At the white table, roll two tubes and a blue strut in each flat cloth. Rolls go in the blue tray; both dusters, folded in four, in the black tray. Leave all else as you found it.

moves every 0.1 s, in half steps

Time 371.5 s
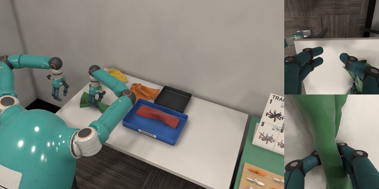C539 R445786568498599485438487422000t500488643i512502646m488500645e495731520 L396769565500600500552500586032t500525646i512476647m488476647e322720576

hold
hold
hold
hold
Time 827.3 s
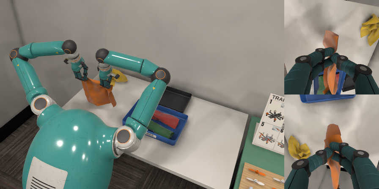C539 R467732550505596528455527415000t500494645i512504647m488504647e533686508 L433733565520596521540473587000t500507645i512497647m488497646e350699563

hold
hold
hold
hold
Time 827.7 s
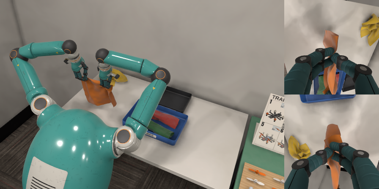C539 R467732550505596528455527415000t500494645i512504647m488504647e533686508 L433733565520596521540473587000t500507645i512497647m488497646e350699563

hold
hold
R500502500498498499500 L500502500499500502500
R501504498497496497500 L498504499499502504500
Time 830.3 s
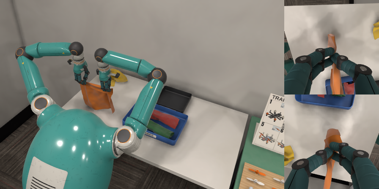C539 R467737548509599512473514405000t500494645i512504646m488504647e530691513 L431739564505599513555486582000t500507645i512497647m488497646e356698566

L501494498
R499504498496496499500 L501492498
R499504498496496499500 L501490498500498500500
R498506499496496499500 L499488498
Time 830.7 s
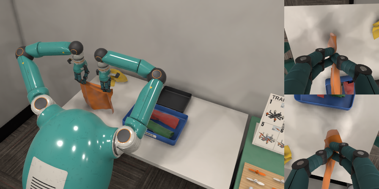C539 R467738548510599510476512404000t500494645i512504646m488504647e529691514 L431737564505599513555486583000t500507645i512497647m488497646e357698566

R498506499496496499500 L499490498500498500500
R499506498496496499500 L499490498
R499504498496496499500 L501490498499498502500
R498504499496496499500 L501492498
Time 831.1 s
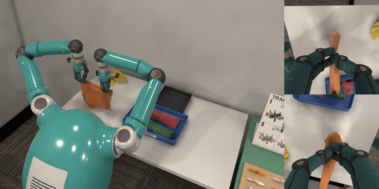C539 R466739547510599507479509403000t500494645i512504646m488504647e528692515 L431735563504599513554486583000t500507645i512497647m488497646e357697566

R500504500 L501494498
hold
hold
hold
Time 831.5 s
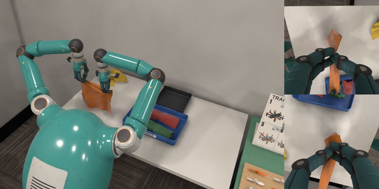C539 R466740547510599506480508402000t500494645i512504646m488504647e528692515 L431734563504599513553487584000t500507645i512497647m488497646e358697566

hold
hold
hold
hold
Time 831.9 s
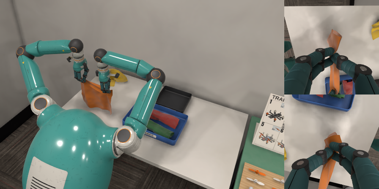C539 R466740547510599506480508402000t500494645i512504646m488504647e528692515 L431734563504599513553487584000t500507645i512497647m488497646e358697566

hold
hold
hold
hold
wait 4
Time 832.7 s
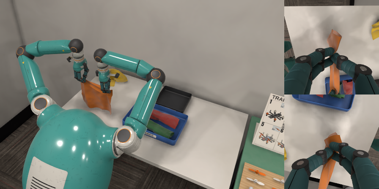C539 R466740547510599506480508402000t500494645i512504646m488504647e528692515 L431734563504599513553487584000t500507645i512497647m488497646e358697566

R503504505498500499500 L503504505498498499500
R506510510 L504510509
R507514512498502501500 L506514514498498501500
R506514514499504502500 L506514514496498501500
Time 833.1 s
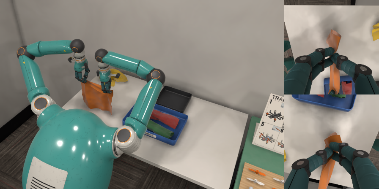C539 R467742549510599505479507403000t500494645i512504646m488504647e528694516 L432736565503599511552489585000t500507645i512497647m488497646e358698567

R508514517499504502500 L508514515
R510514517499504504500 L508516517498500499500
R511516520 L509518519496498501500
R511518520499504502500e506508502 L510518522
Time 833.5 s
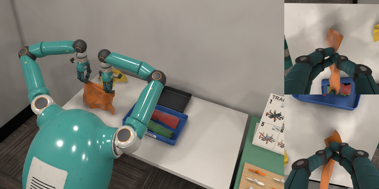C539 R469745554508600504476506403000t500494645i512504646m488504647e530697517 L434740569503600508551491586000t500507645i512497647m488497646e359699569

R510518522498504501500e503510503 L510520522496498501500
R510516522499504504500e505512504 L510520522
R512518524499504504500e507514504 L512520524498498499500
R514518525499504502500 L512518524498498499500
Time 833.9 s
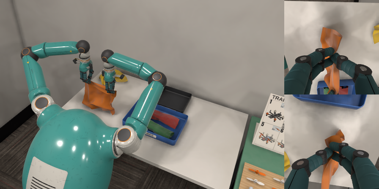C539 R472749558506600503473504404000t500494645i512504646m488504647e531699517 L437744574503600506550493586000t500507645i512497647m488497646e361701570

R512520524499504502500 L511520526496498501500
R512520524499504504500 L511522526496498501500
R514520525501504504500 L513522527498498499500
R514522525501504502500 L514520525498498499500
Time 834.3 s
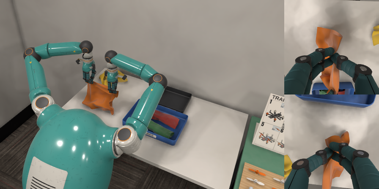C539 R475753564504600502470503405000t500494645i512504646m488504647e532703519 L439749579502600504549496587000t500507645i512497647m488497646e364703572

R511522526499504502500 L511522526498498499500
R511522526498504501500 L511522526498498499500
R512522524499504502500 L511524526
R512522522499504502500 L514522525498500499500
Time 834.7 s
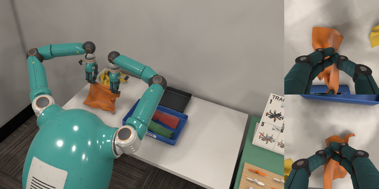C539 R477757569503600501467502405000t500494645i512504646m488504647e532707520 L442753584502600502548497588000t500507645i512497647m488497646e366706574

R512522522499504502500 L512522524
R510522524 L512522524498498499500e513504506
R510522522500504500500e497506503 L510522522
R511522520 L509522521
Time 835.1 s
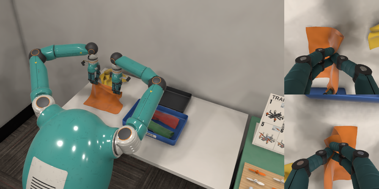C539 R480763574502600500464501407000t500494645i512504646m488504647e532709522 L444758589502600501547498588000t500507645i512497647m488497646e369707576

R511520520499504502500 L509522519498500499500
R509520519 L509522519
R508520517499502502500 L510520517
R506518514499502502500 L506520516
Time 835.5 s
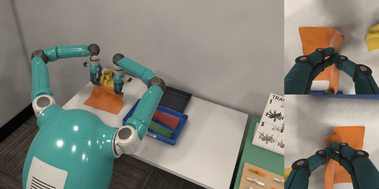C539 R481767578500600500463500407000t500494645i512504646m488504647e531712523 L446763593502600500547499588000t500507645i512497647m488497646e371709577

R507518512 L504518514
R507518512502502501500 L507516512
R506516510502502501500 L506516510
R504512507501502502500 L504514507
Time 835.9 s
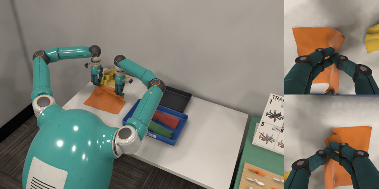C539 R483770580500600500462500408000t500494645i512504646m488504647e531715523 L447767596502600500547499588000t500507645i512497647m488497646e373711578

R503508505 L503508505
hold
R500500500
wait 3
L500500500498500501500
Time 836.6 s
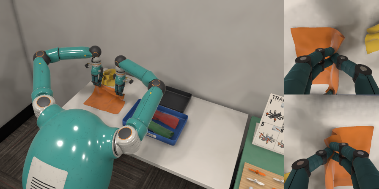C539 R483771581499600501461500408000t500494645i512504646m488504647e532716523 L448767596503600500547499588000t500507645i512497647m488497646e373712579

hold
hold
hold
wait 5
R499500498 L497502495
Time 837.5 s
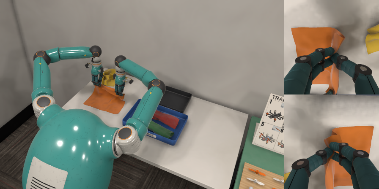C539 R483771581499600501461500408000t500494645i512504646m488504647e532716523 L448767596502600499547500588000t500507645i512497647m488497646e374712579

R498502493 L496502491500498500500
R496504491500502500500 L495504488
R496504491 L493504488
R494504490 L492506485499498502500
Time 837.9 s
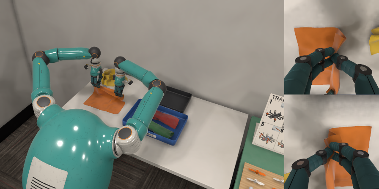C539 R482772579499600501460500408000t500494645i512504646m488504647e533716523 L446768593502600499546500589000t500507645i512497647m488497646e372712578

R494506490 L494508484
R495506488 L494510484
R495508488 L492510483500498500500
R495508488 L492512483500496500500
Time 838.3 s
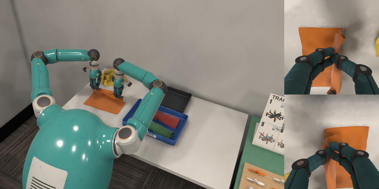C539 R481773576499600501461500408000t500494645i512504646m488504647e534716523 L445770590501600499545500589000t500507645i512497647m488497646e370712578

R495510488 L492512483
R495510488 L492514483498498499500
R495512488 L492516483498498499500
R497512489e505500497 L492516483500498500500
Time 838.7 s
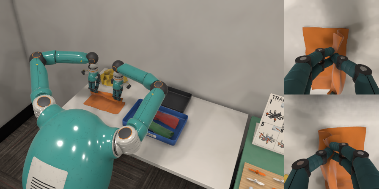C539 R480776574499600501460500408000t500494645i512504646m488504647e535717522 L443774586502600498543501590000t500507645i512497647m488497646e368713578

R497512489e505500497 L492516483500496500500
R495510488e505500497 L494516484
R495510488e505502497 L494518486499496502500
R495512488e504502499 L494518486e494502498
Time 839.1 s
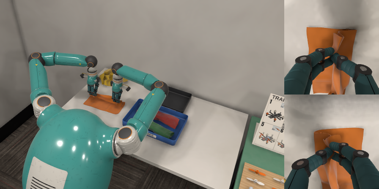C539 R479778571499600501460500408000t500494645i512504646m488504647e536717522 L442777583501600498540501591000t500507645i512497647m488497646e366714577

R497512489 L494516486500496500500e497496497
R496510493 L497514489
R498512493 L496518491500498500500
R497510495 L496516493
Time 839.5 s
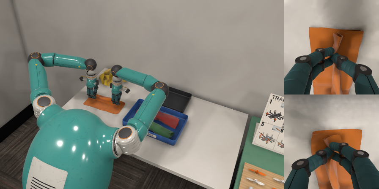C539 R478780569499600501460500408000t500494645i512504646m488504647e536718522 L441781580501600499539501592000t500507645i512497647m488497646e365714577

R497510495 L497514495
R497510497 L499514498
R499508498 L499512498
R500506500
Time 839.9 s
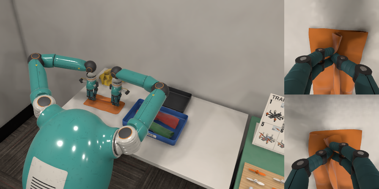C539 R478782569499600501461500408000t500494645i512504646m488504647e536719522 L440783580501600499539501592000t500507645i512497647m488497646e365715577

hold
R500500500 L500500500
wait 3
R501500498t500523486i500483490m500479489 L499500498t500477486i500518490m500516491
R499500496t500513493i500491495m500489494 L497500495t500487493i500509495m500508496
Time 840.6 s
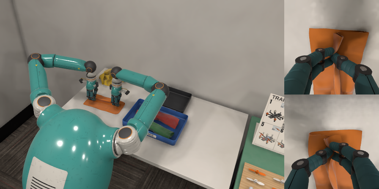C539 R478782568499600501461500408000t500494645i512504646m488504647e537719522 L440783579501600499539501592000t500507645i512497647m488497646e365715577

R497500495t500498499i500504499m500503498 L497500495t500502499i500495499m500495500
R497500495t500496500i500505500m500504499 L499500496t500503500i500494500m500494500
Rt500489501i500511500m500511499 L499500496t500510500i500488500m500488500
R499500496t500492501i500508501m500507500 L499500496t500507501i500492501m500492501
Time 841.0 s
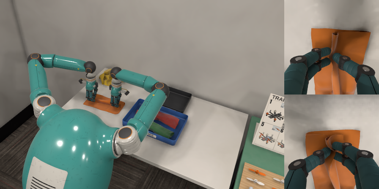C539 R477782568499600501460500408007t500487645i512511646m488511646e537719522 L440783578501600499539501592006t500513645i512489646m488489646e365715577

R497500495t500492500i500508500m500509500 L497500495t500508501i500492501m500492501
R497500495i500504500m500504500 L497500495i500496500
R497500495t500495500i500505500m500505500 L497500495t500505500i500495500m500495500
R499500496t500496500i500505500m500504500 L499500496
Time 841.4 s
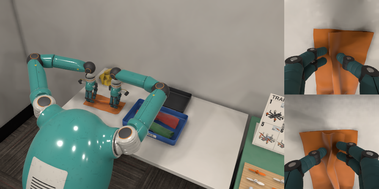C539 R477782566499600501461500408020t500481645i512518646m488518646e537719522 L439783577501600499539501592019t500519646i512483647m488483647e364715577

R499500496t500496500m500504500 L499500496t500504500i500495500m500495500
R499500496t500496500i500504500m500505500 L499500496t500503500
R497500495t500496500i500504500 L497500495t500504500i500496500m500496500
R497500495t500496500i500505500m500505500 L497500495i500497500m500497500
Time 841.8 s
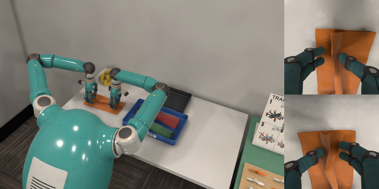C539 R476782565499600501460500408029t500476645i512523646m488523646e537719521 L439783576501600499539501592028t500523646i512478647m488478647e364715577

R497500495t500497500 L497500495t500504500i500496500m500496500
R499500496t500496500i500504500m500504500 L497500495
R499500496i500503500m500503500 L499500496t500505500i500495500m500496500
R497500495t500496500i500504500m500504500 L499500496m500497500
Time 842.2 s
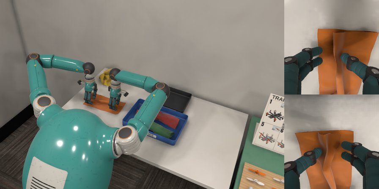C539 R476782564499600501460500408038t500472645i512527647m488527646e537719521 L439783575501600499539501592036t500528646i512474647m488474647e363715576

R497500495t500496500m500504500 L497500495t500505500i500495500m500495500
L497500495t500503500i500497500
R499500498
Ri500501500
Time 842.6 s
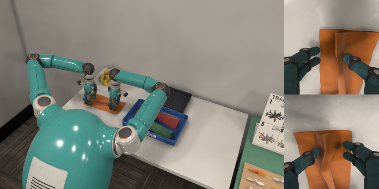C539 R476782564499600501460500408044t500469645i512529647m488530646e537719521 L438783574501600499539501592044t500531646i512470647m488470647e363715576

hold
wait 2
R503500503500502500500t500505500i500495500m500496500
R507500506500504500500
R510500509498506499500i500495500m500496500
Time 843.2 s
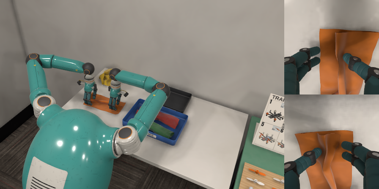C539 R476782565499600500459500409037t500473645i512526647m488527646e538719521 L438783574501600499539501592044t500531646i512470647m488470647e363715576

R510500509498508499500t500505500i500495500m500496500
R510502509498510499500t500505500i500496500m500496500
R510502507498510499500m500496500
R509502507498510499500t500501500m500499500
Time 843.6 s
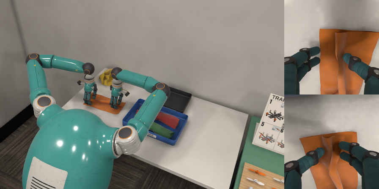C539 R479783566499600499452499412028t500478645i512522647m488523646e538719521 L438783574501600499539501592044t500531646i512470647m488470647e363715576

R507502506500510500500t500506498i500494499m500495499
R503502505500508500500t500501500i500499500m500499500
R503504503500508500500t500505499i500496499m500497499
R502506501t500498501i500502500m500500501e498498501
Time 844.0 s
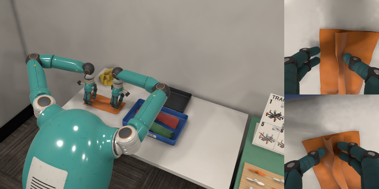C539 R480783567499600499447498415022t500481644i512519646m488521646e538720521 L438783574501600499539501592044t500531646i512470647m488470647e363715576

R500510500e500500500
R498510499t500497501e498500501
R500510500
R500504500
